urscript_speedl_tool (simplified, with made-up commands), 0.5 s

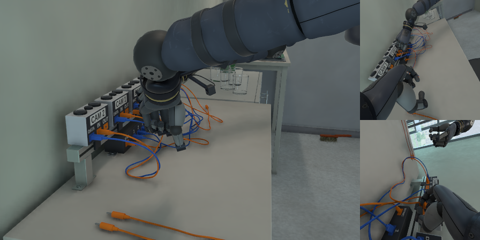R -103 287 925, -66 75 5, -22 -12 -97, 0, tips 18 37 106, 19 54 108, 7 45 64, -10 43 57, -22 42 51. L -2 257 633, 18 98 5, 19 2 -98, 16, tips 17 -26 106, 18 -69 108, 6 -44 74, -10 -40 66, -21 -39 60. Base. Camera 397, 0 31 95, 100 -1 0

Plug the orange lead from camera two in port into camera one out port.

right: speedl(in_tool([0.001, -0.002, 0.003, -0.01, -0.01, -0.01]), a=5)
right: rq_move(255)
right: set_thumb([0.000, 0.000, 0.000])
right: set_index([0.000, 0.000, 0.000])
right: set_middle([0.000, 0.000, 0.000])
right: set_ring([0.000, 0.000, 0.000])
right: set_little([0.000, 0.000, 0.000])
left: speedl(in_tool([0.000, 0.000, 0.000, 0.00, 0.00, 0.00]), a=5)
left: rq_move(213)
left: set_thumb([0.000, 0.000, 0.000])
left: set_index([0.000, 0.000, 0.000])
left: set_middle([0.000, 0.000, 0.000])
left: set_ring([0.000, 0.000, 0.000])
left: set_little([0.000, 0.000, 0.000])
set_base([0.000, 0.000, 0.000])
